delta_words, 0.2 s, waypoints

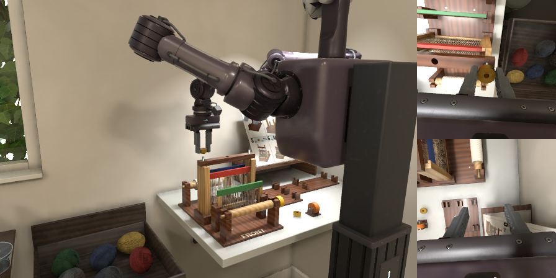R 188 200 1326, -34 94 -9, -49 -9 87, 60. L -19 258 1031, 1 100 0, -88 1 -47, 29. Base. Camera 537, 0 21 98, 100 0 0

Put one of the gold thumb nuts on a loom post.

R right 0 L right 1 down 5 near 1 tipaway 0 close 29 B500500500
